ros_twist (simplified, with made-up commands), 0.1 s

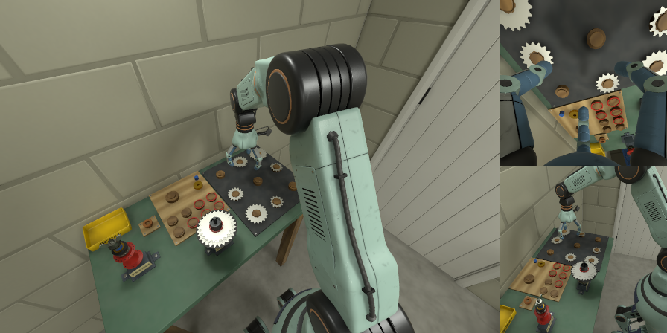R 497 -138 123, -1 0 -100, -69 72 0, 93, tips 0 -55 147, 47 27 147, -48 27 147. Base. Camera 40 163 645, 57 -40 -71, -58 -82 0

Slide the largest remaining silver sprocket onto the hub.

twist: {linear: {x: 0.122, y: -0.173, z: -0.075}, angular: {x: 0.01, y: 0.00, z: -0.17}}
gripper: {position: 0.094}
thumb: {thumb_x: 0.000, thumb_y: 0.000, thumb_z: 0.000}
index: {index_x: 0.000, index_y: 0.000, index_z: 0.000}
middle: {middle_x: 0.000, middle_y: 0.000, middle_z: 0.000}
cmd_vel: {linear: {x: 0.000, y: 0.000}, angular: {z: 0.00}}
